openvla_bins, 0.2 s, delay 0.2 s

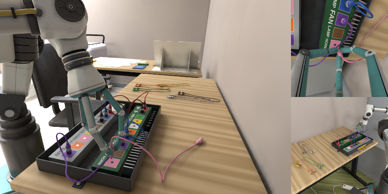R -83 125 418, 31 94 16, 82 -18 -55, 8, tips 0 -11 198, 8 4 199, -10 4 199. Base. Camera 346, 2 -93 -36

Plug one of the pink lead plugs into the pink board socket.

128 127 129 128 128 128 12 128 128 128 128 128 128 128 128 128 128 128 128
